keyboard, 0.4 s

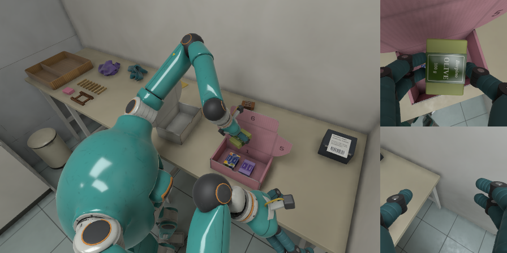R 186 508 167, 77 64 -5, -6 0 -100, 85, tips 0 -52 145, 12 50 146, -12 51 147. L 136 643 557, 44 86 25, 58 -6 -81, 47, tips 0 35 145, 12 -29 147, -12 -29 147. Base. Camera 855, -7 71 70, 100 10 0

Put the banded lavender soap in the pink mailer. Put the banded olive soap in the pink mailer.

L> a16 f60 w3 k4 q14 j7 x15
